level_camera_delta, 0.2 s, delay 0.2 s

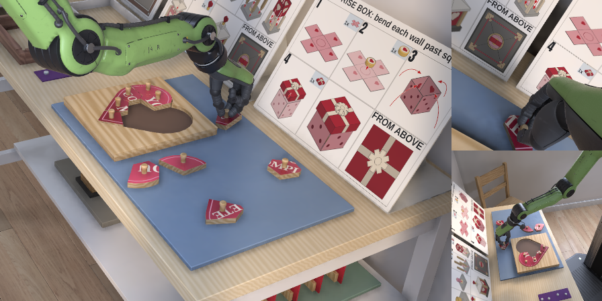R 66 753 1327, -3 100 3, 85 1 52, 4, tips 15 38 124, 24 58 125, 6 56 125, -10 40 61. Base. Camera 795, 5 54 84, 100 -9 0

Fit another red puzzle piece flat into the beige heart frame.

R499502500497493497496t500504499i500498499m500499499r500500500
